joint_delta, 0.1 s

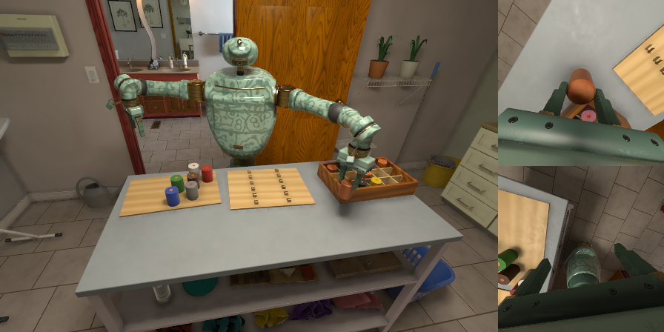R joints 97 89 -72 116 -131 132 -161, 372 -451 1032, -1 0 -100, -65 -76 1, 110. L joints 97 53 -75 56 124 -124 2, 578 495 991, 0 0 -100, -68 -73 0, 46. Torso joints 280. Base. Camera 1322 221 1492, -84 -11 -53, -15 99 2

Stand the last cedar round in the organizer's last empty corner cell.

R500501500500500499500500 L500501500502501500502495 B491547549
